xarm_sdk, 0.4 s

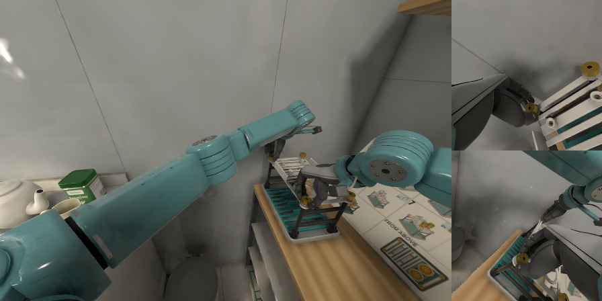R 559 28 187, 0 0 -100, 69 73 0, 20, tips 15 28 124, 24 64 125, 7 63 126. L 729 184 188, 0 0 -100, -65 -76 0, 19, tips 15 -28 125, 25 -62 127, 7 -62 126. Base. Head 34 29. Camera 187 50 507, 73 48 -49, 55 -83 0
right.set_servo_cartesian([558.7, 28.5, 187.1, -179.9, 0.0, 136.5])
right.set_gripper_position(178)
right.move_thumb(15.5, 28.4, 124.3)
right.move_index(23.7, 64.1, 125.3)
right.move_middle(6.7, 62.8, 125.5)
left.set_servo_cartesian([729.1, 183.6, 187.6, 179.9, 0.3, -40.6])
left.set_gripper_position(166)
left.move_thumb(15.0, -28.3, 125.4)
left.move_index(24.7, -61.9, 126.5)
left.move_middle(6.9, -62.1, 126.2)
base.move(0.0, 0.0, 0.0)
head.move(33.7, 29.3)

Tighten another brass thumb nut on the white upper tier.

right.set_servo_cartesian([558.8, 28.3, 187.1, -179.9, 0.3, 125.9])
right.set_gripper_position(30)
right.move_thumb(16.4, 38.8, 121.6)
right.move_index(23.0, 59.3, 123.7)
right.move_middle(6.5, 56.7, 122.9)
left.set_servo_cartesian([729.1, 183.4, 186.9, 180.0, 0.3, -51.4])
left.set_gripper_position(11)
left.move_thumb(17.0, -49.2, 117.8)
left.move_index(22.3, -51.6, 122.0)
left.move_middle(5.7, -54.0, 121.3)
base.move(0.0, -0.1, 0.0)
